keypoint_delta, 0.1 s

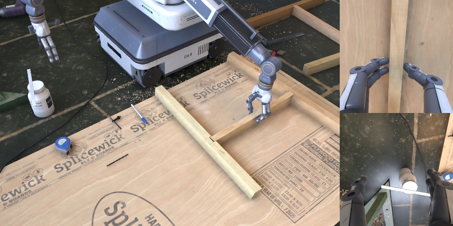R -531 874 1264, 0 100 0, 59 0 -81, 126, tips 0 -75 146, 12 74 147, -12 74 147. L 369 1076 1071, -11 99 -11, -59 3 81, 30, tips 0 23 146, 12 -24 146, -12 -24 146. Camera 1139, 0 70 71, 100 0 0

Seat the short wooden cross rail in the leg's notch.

R500500500500500500500500500 L489459499478501528518499469t500521500i500480500m500480500
